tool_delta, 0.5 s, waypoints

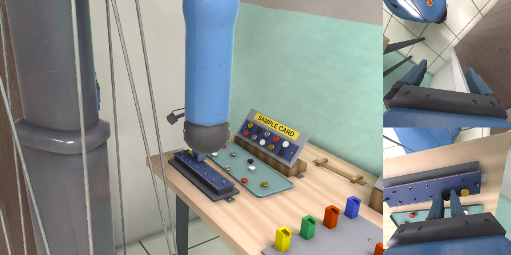R 32 563 1078, 0 100 0, -53 0 85, 19. L -360 480 1268, 1 100 0, -90 0 44, 94. Base. Camera 617, 1 40 92, 100 -2 0

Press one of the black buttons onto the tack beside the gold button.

R501499517500500500481 L500500500 B500500500
